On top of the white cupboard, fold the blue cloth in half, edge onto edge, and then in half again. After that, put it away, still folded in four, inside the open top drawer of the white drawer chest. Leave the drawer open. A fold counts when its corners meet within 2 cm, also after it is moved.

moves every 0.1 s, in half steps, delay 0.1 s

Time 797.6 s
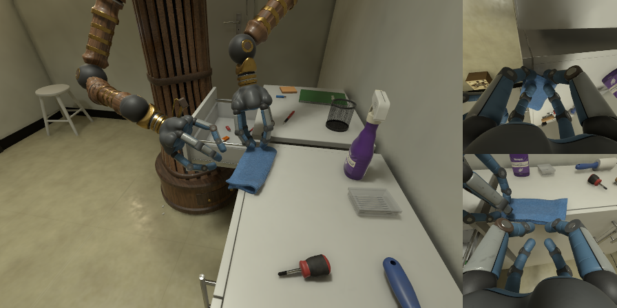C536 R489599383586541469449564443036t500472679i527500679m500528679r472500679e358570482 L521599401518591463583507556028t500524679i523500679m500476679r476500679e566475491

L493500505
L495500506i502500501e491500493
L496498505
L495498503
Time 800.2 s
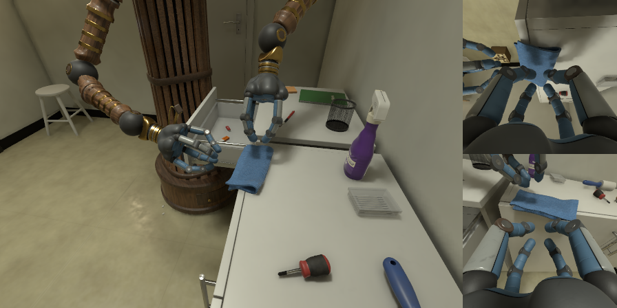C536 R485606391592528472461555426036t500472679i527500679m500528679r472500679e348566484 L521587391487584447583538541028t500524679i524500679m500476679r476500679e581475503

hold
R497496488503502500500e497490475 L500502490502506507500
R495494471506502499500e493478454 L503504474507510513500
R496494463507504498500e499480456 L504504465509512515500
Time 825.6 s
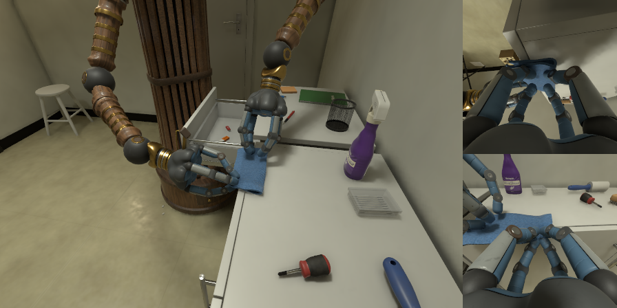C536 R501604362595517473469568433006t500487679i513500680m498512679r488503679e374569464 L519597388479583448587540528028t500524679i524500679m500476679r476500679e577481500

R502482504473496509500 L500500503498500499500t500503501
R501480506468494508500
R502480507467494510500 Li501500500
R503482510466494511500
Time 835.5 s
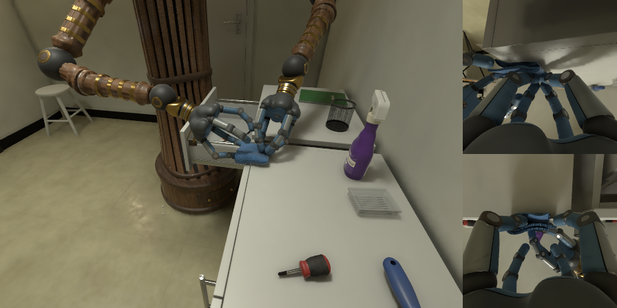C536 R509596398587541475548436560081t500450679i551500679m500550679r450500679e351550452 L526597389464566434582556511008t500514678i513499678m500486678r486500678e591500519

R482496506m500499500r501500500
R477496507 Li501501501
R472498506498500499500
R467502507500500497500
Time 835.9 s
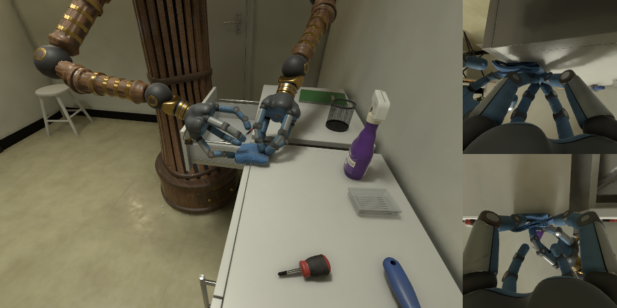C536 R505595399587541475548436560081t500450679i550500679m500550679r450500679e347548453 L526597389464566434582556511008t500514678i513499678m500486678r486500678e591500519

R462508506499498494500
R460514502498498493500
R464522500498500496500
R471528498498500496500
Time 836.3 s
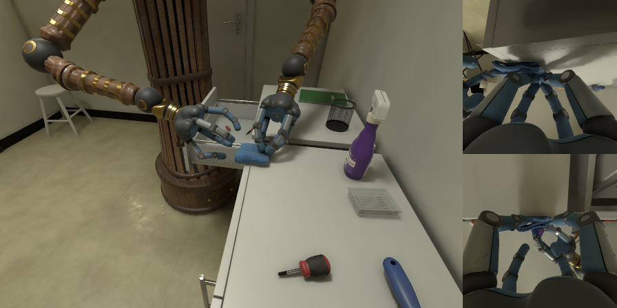C536 R497597400589538475545435561081t500450679i550500679m500550679r450500679e340543453 L526597389464566434582556511008t500514678i513500678m500486678r486500678e591500519

R481530498498500496500 L499500504
R491526498500500497500
R497516498500500497500
hold
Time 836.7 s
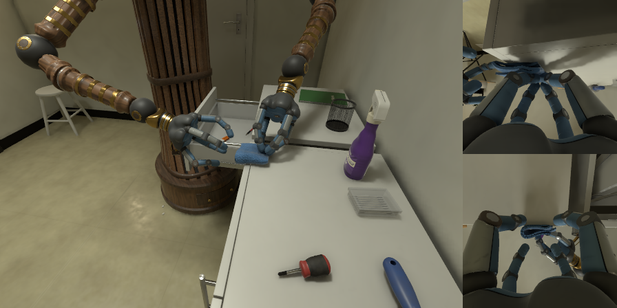C536 R492603399590535474543434561081t500450679i550500679m500550679r450500679e338540452 L526597389464566434582556511008t500514678i512500678m500486678r486500678e591501520

hold
hold
hold
R513498506499498494500t500498499i502500500m500502499r497500500
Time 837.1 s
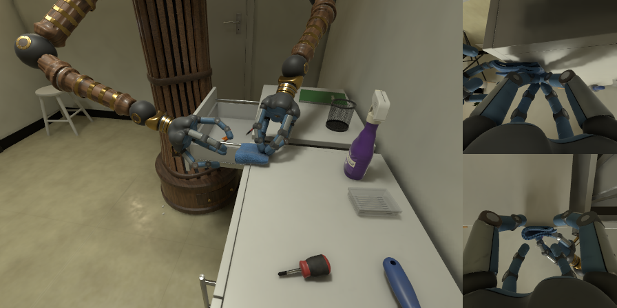C536 R492604398590534474543434562081t500450679i550500679m500550679r450500679e339539451 L526597389464566434582556511008t500514678i512500678m500486678r486500678e591501520

R525498507497496488500t500495499i505500500m500505499r495500500
R532498505495496483500t500496500m500505500
R533500503495496483500
R533500503496498489500i501500500
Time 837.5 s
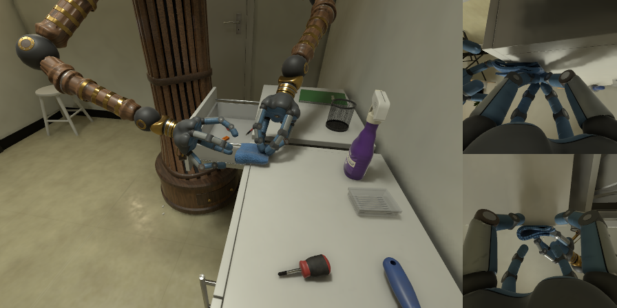C536 R498604399594525476535431564089t500445679i554500679m500554679r446500679e342539448 L526597389464566434582556511008t500514678i512500678m500486678r486500678e591501520

R532498502498500493500e534510486
R533498500499500494500e534510486
R532500498498500496500
R528498499
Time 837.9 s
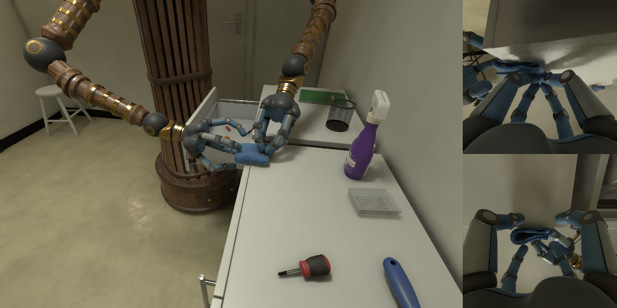C536 R505604399595519477530431565090t500445679i555500679m500555679r446500679e349541444 L526597389464566434582556511008t500514678i512500678m500486678r486500678e591501520

R520498500498500499500
R510498500
hold
R500498503
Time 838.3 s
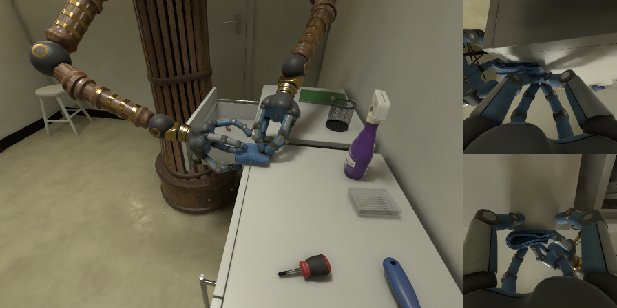C536 R509604398596518477529431566090t500445679i555500679m500555679r446500679e353544444 L526597389464566434582556511008t500514678i512500678m500486678r486500678e591501520

hold
Rt500503500i497500500m500497500r503500500
Rt500505500i495500500m500495500r505500500
Rt500505500m500495500
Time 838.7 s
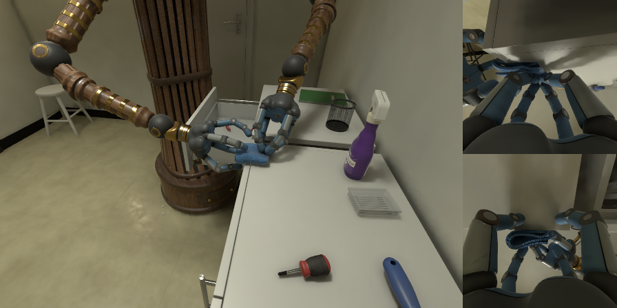C536 R509604398596518476529431566087t500447679i554500679m500553679r447500679e353544444 L526597389464566434582556511008t500514678i512500678m500486678r486500678e591501520

Rt500505500i495500500m500495500r505500500
Rt500505500i495500500m500495500r505500500
Rt500505500i495500500m500495500r505500500
Rt500505500i495500500m500495500r505500500
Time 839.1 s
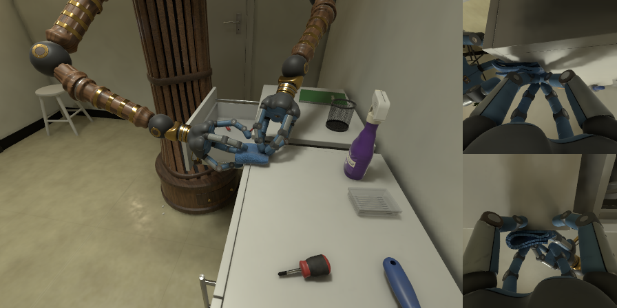C536 R509604398596518476529431566074t500454679i547500679m500547679r453500679e353544444 L526597389464566434582556511008t500514678i512500678m500486678r486500678e591501520

Rt500505500i495500500m500495500r505500500
Rt500505500i495500500m500495500r505500500
Rt500505500i495500500m500495500r505500500
Rt500505500i495500500m500495500r505500500
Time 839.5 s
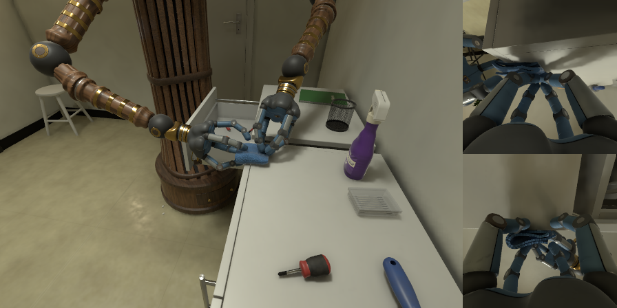C536 R509604398596518476529431566061t500460679i541500679m500541679r459500679e353544444 L526597389464566434582556511008t500514678i512500678m500486678r486500678e591501520

Rt500505500i495500500m500495500r505500500
Rt500505500i495500500m500495500r505500500
Rt500505500i495500500m500495500r505500500
Rt500505500i495500500m500495500r505500500
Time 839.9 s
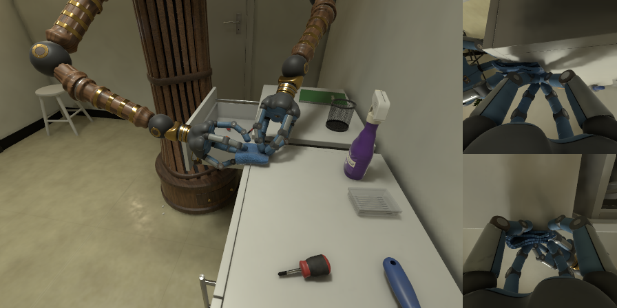C536 R509604398596518476529431566049t500467679i535500679m500535679r465500679e353544444 L526597389464566434582556511008t500514678i512500678m500486678r486500678e591501520

Rt500505500i495500500m500495500r505500500
Rt500505500i495500500m500495500r505500500
Rt500505500i495500500m500495500r505500500
Rt500505500i495500500m500494500r505500500
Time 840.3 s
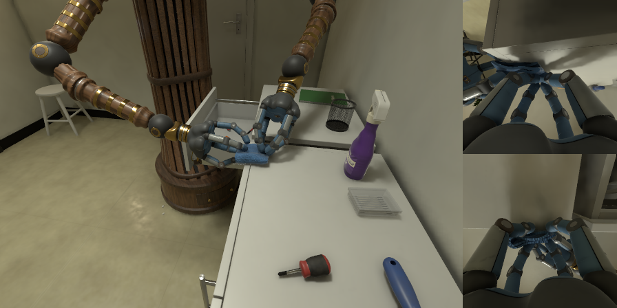C536 R509604398596518476529431566037t500473679i530500679m500529679r470500679e353544444 L526597389464566434582556511008t500514678i512500678m500486678r486500678e591501520

Rt500505500i495500500m500494500r506500500
Rt500505500i495500500m500494500r506500500
Rt500505500i494500500m500494499r507500499
Rt500506500i494500500m500493499r508500499
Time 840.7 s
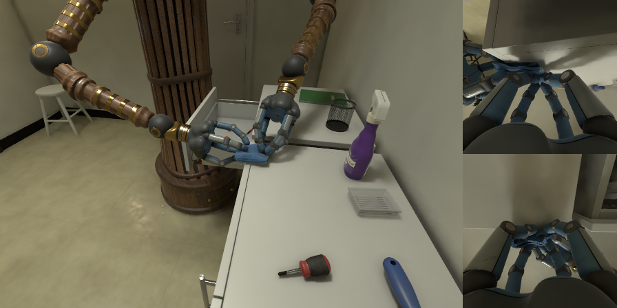C536 R509604398596518476529431566026t500479679i525500679m500524680r475500680e353544444 L526597389464566434582556511008t500514678i512500678m500486678r486500678e591501520

Rt500506499i493500499m500493499r508500498
Rt500507499i492500499m500492499r506499498
Rt500504499i492501499m500496498r504499498
Rt500502498i491501498
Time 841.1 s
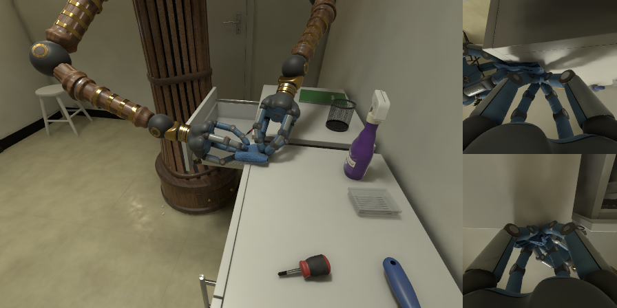C536 R509604398596518477529431566020t500483680i521499681m500522682r476501681e353544444 L526597389464566434582556511008t500514678i512500678m500486678r486500678e591501520

Ri490501497
Rt500509496i486501493m500486494r514499494
Rt500521489i470501481m501469482r531499482
Rt500531480i457501467m501456469r544499469
Rt500531477i456501463m501456465r546499464 Lm500501500
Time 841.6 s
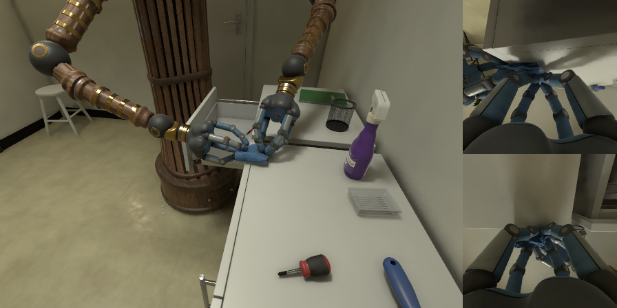C536 R509604398596518477529431566014t500485679i517499680m499519679r478501680e353543444 L526597389464566434582556511008t500514678i512499678m500486678r486500678e591501520

Rt500530478i457501464m501460468
Ri458501465
Li501501500
R498500499
hold
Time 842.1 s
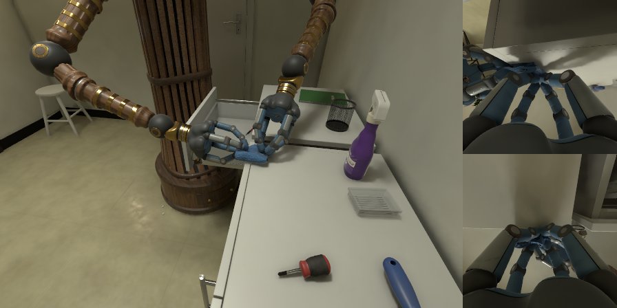C536 R509604398596518477529431566008t500487678i515499679m499514677r480502680e353544444 L526597389464566434582556511008t500514678i513499678m500486678r486500678e591501520

R498500496
hold
R498500496
R498500496
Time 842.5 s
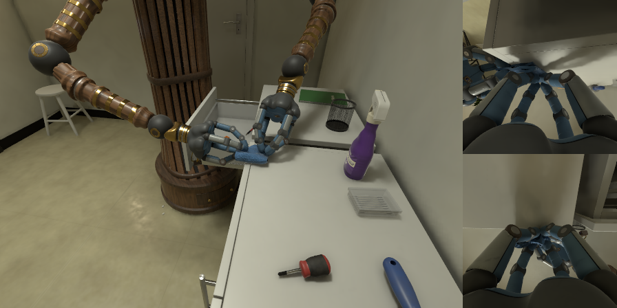C536 R509604397596518477529431566008t500487678i515499679m499514677r480502679e353543443 L526597389464566434582556511008t500514678i513499678m499486678r486500678e591501520

R498500496
Rm501461469
R498498496
R498498496
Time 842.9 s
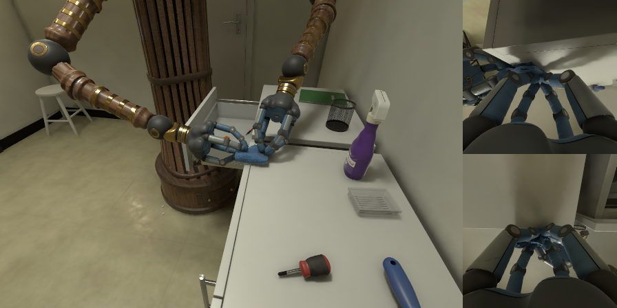C536 R509604396596518477529431566008t500487678i515499679m499514677r480503679e354542442 L526597389464566434582556511008t500514678i513499678m499486678r486500678e591501520

R498500496
R498500496
hold
R498500499
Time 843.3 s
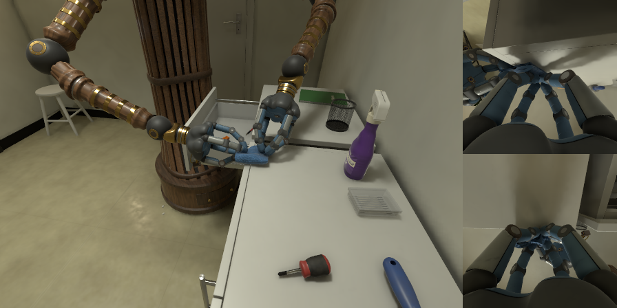C536 R508604395596518477529431566008t500487678i515499679m499514677r480503679e354541441 L526597389464566434582556511008t500514678i513499678m499486678r486500678e591501520

hold
R499498502
R499498504
hold
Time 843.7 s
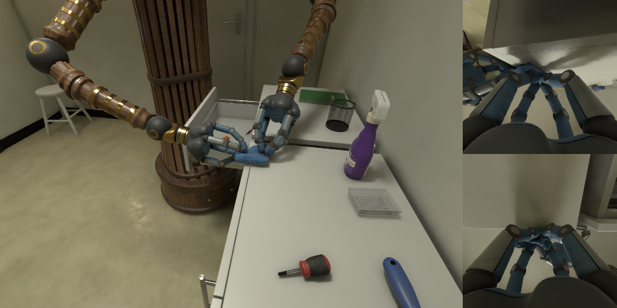C536 R508603395596518477529431566008t500487678i515499679m499514677r480503679e354541441 L526597389464566434582556511008t500514678i513499678m499486678r486500678e591501520

R499500504
R501500506
hold
R501498506
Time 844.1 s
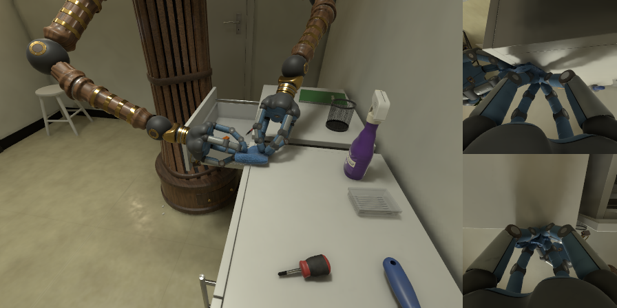C536 R508604395596518477529431566008t500487678i515499679m499514677r480503679e354542442 L526597389464566434582556511008t500514678i513499678m499486678r486500678e591501520

hold
R501498506
hold
hold
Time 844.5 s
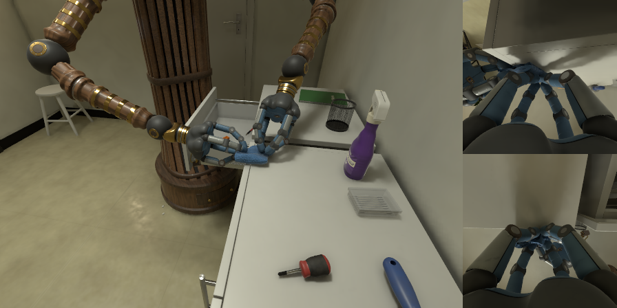C536 R508603396596518476529431566007t500487678i515499679m499514677r480503679e353542442 L526597389464566434582556511008t500514678i513499678m499486678r486500678e591501520

hold
R500500503 L499494502
L500486503
L505468507
R500496503 L513448510
